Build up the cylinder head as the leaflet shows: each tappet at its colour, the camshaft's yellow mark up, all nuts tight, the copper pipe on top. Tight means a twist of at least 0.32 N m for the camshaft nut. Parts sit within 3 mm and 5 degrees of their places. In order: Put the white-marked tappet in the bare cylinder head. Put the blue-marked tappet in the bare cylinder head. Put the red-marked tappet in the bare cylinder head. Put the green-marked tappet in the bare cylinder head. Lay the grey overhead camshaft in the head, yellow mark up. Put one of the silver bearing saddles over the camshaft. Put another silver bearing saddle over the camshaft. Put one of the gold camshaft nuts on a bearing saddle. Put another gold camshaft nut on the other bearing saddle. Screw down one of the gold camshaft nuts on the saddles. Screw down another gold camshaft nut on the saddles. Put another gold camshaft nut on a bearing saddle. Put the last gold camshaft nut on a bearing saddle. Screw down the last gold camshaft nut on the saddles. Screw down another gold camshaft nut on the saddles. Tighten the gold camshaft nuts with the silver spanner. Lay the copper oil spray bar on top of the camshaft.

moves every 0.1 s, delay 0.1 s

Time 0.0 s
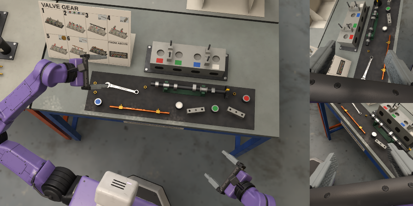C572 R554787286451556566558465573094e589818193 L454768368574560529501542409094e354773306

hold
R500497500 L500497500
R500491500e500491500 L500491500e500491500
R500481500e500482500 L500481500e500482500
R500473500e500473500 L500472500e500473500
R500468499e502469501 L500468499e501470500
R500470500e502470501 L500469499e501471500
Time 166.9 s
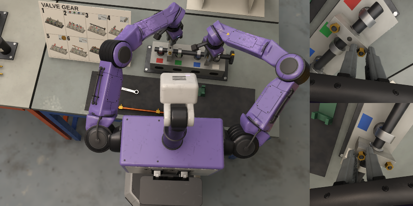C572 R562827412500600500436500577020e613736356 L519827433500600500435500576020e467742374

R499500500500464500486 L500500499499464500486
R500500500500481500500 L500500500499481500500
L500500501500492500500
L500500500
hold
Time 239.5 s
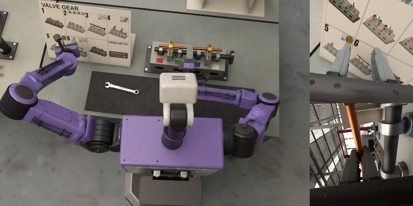C572 R541822424511501599503600499011e616810348 L402818429482557580598500522040e395729326

R500504500
R499505500
R499506500
R500507500500500500500
R500508500
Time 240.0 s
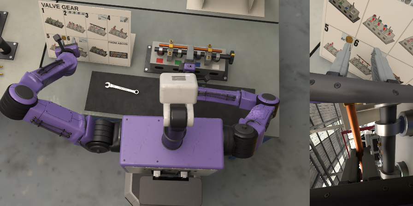C572 R541823424511499599500600501011e616811348 L402818428482557580598500522040e395729326

R500500501499500500500
R500500500
hold
hold
hold
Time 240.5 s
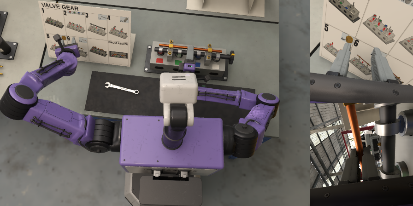C572 R541823424511499599500600500011e616811348 L402818429482557580598500522040e395729326

hold
R500500500499500499500
R499501501
R498502502498499498500
R497502502
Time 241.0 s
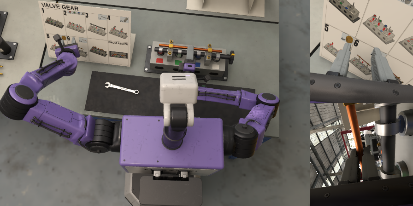C572 R541823424510500599500600500011e616811349 L402818428482557580598500522040e395729326

R497502501
R498502500
R499502499
R500502498
hold
R501502498
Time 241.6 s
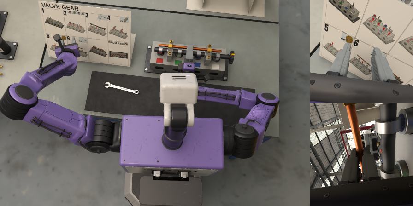C572 R540823424510501599501600499011e615811349 L402818428482557580598500522040e395729326

R502502499
R502501501500500500500
R501500502
R500500503
R499500503
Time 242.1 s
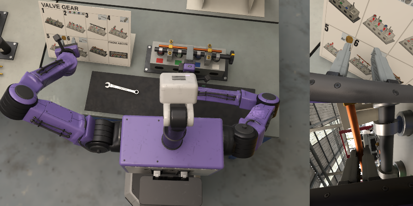C572 R541824423510501599502600499011e616810349 L402818428482557580598500522040e395729326

R499500502
hold
R499502501
R499504501
R500506501
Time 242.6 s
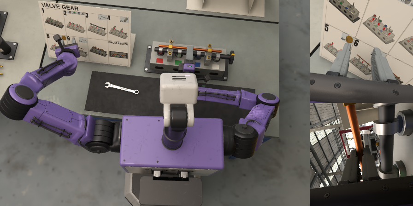C572 R541824423510501599502600499011e615811349 L402818428482557580598500522040e395729326

R500507501
hold
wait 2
R500500501500500500500
hold
hold
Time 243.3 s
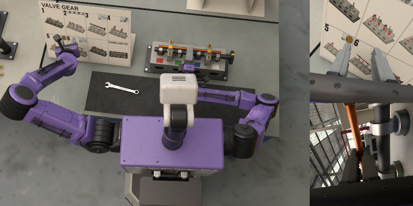C572 R541825423510501599500600499011e615811348 L402818428482557580598500522040e395729326

hold
R500500500
hold
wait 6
R500500500500500500510
R500500500500500500509
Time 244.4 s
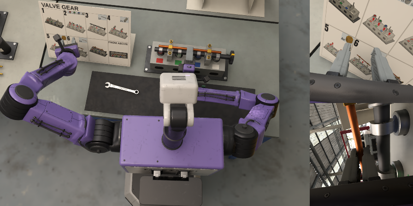C572 R541825423510501599500600499021e615811348 L402818428482557580598500522040e395729326

hold
hold
R500500499
R499501490500500499500
R498502480499500499500
R497502469
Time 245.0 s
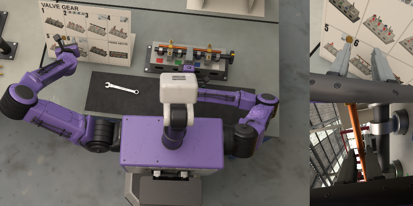C572 R540826421510501599501600499020e616812348 L402818429482557580598500522040e395729326

R497499463498500500504
R496490460492500500500
R497478463485500501510
R498466479476501502500e500494506
R500460496472501503503e495487517
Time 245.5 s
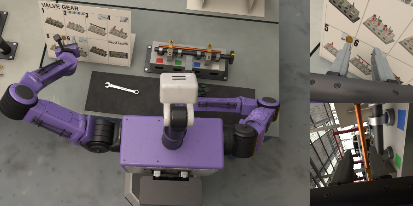C572 R539820406510516598500599484032e617812345 L402818428482557580598500522040e395729326

R500463507473501502500
R500472509479500502500
R500484506488500501500
R500493503495500501500
hold
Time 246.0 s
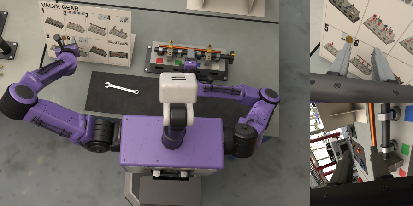C572 R539809408510543590497590457035e614807353 L402818429482557580598500522040e395729326

hold
R500500500500500500500
R500499500500499500500
R494494500500492500500
R486488501500483500500
R478482502500472500500
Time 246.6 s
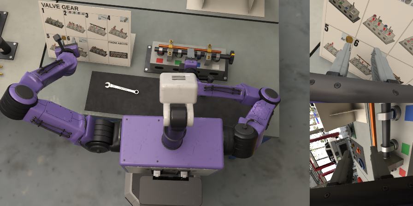C572 R538808408506543590499590457035e616807351 L401818429482557580598500522040e395729326

R472478501500465500500
R473478500500466501500
R478481499500472501500
R487488499500483501500
hold
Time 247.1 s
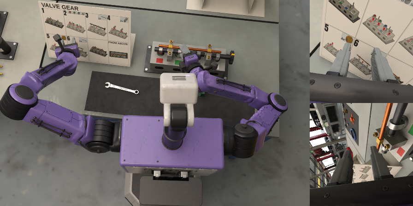C572 R527799409466544583518590460035e622806346 L402818428482557580598500522040e395729326

hold
R499500500500499500500
hold
hold
hold
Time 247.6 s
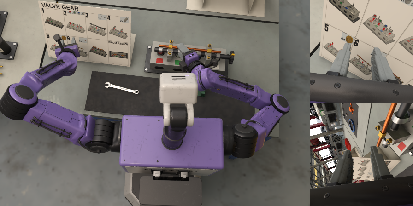C572 R527799409463544582519590461035e623806345 L402818428482557580598500522040e395729326

hold
hold
hold
hold
hold
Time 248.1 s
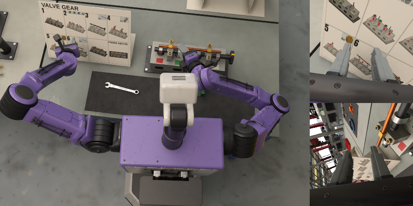C572 R527799409463544582519590461035e623806345 L402818428482557580598500522040e395729326

done
